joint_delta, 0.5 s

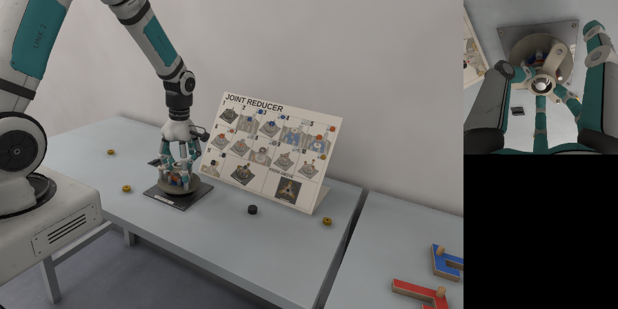R joints 2 24 117 1 40 -123, 522 -10 99, -1 1 -100, -51 86 2, 39, tips 0 -26 146, 90 -29 145, 17 23 147, -16 22 147, -89 -29 145. Torso joints 665. Base. Camera -175 -571 565, 79 43 -43, 50 -86 5

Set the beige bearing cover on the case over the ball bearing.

R500507500502494499501t500499500i500500500m500501500r500501500l499500500 B500500500
